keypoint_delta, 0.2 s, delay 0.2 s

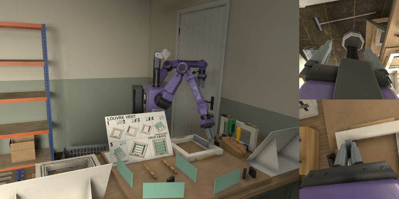R 441 580 1472, 23 86 -46, -90 0 -44, 15. L 508 337 2184, 0 100 0, 14 0 -99, 94. Base. Camera 708, 1 22 98, 100 -3 0

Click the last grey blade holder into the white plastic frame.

R501528502487499494514499506 L500500500 B500500500
